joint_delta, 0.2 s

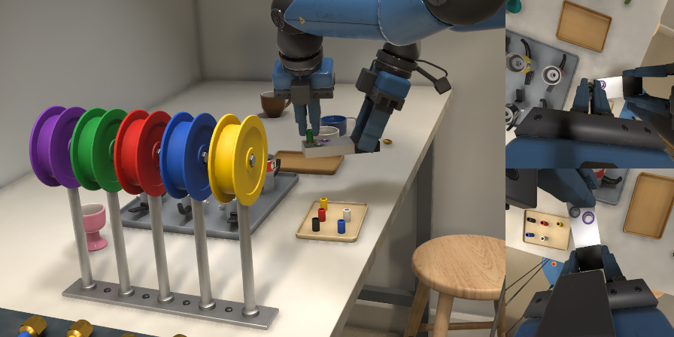R joints 11 -29 113 11 -63 -29, 328 -226 98, 38 10 -92, 26 -97 0, 43. L joints -45 22 65 16 -73 131, 420 -211 127, -2 -36 -93, -100 2 1, 11. Torso joints 845. Camera 283 931 476, 19 -92 -34, -98 -18 -6

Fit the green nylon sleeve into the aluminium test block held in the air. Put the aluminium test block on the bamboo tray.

R501499501501502499490 L500501494500505499489
